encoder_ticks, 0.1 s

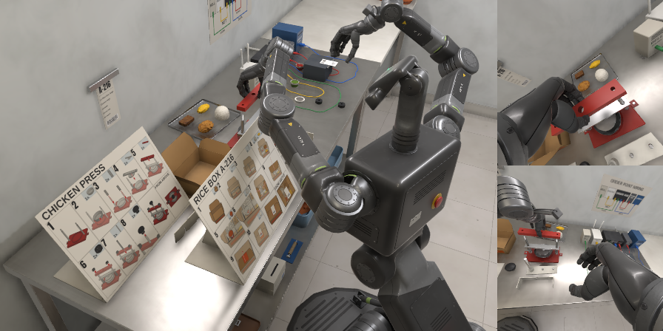R joints 128 67 -83 99 -77 82 -135, 467 -290 344, 0 38 -93, 100 0 0, 46, tips 15 16 124, 21 77 125, 4 77 126, -13 78 122, -27 80 109. L joints 109 -11 -89 37 65 -87 68, 656 -53 204, -1 0 -100, -93 -36 0, 28, tips 15 -24 124, 21 -67 125, 4 -67 126, -12 -67 122, -28 -64 109. Torso joints 242. Base. Camera -385 873 1031, 58 -50 -64, -66 -75 0
3499,2812,1103,3180,1168,2981,509,46,15,16,124,21,77,125,4,77,126,-13,78,122,-27,80,109,3287,1921,1039,2472,2788,1061,2825,28,15,-24,124,21,-67,125,4,-67,126,-12,-67,122,-28,-64,109,242,0,0,2048

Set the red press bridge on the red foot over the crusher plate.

3499,2812,1103,3180,1168,2980,509,46,15,16,124,21,77,125,4,76,126,-13,78,122,-28,80,109,3274,1926,1035,2485,2779,1070,2836,13,15,-52,115,21,-51,121,4,-59,123,-11,-60,120,-28,-64,109,242,0,0,2048
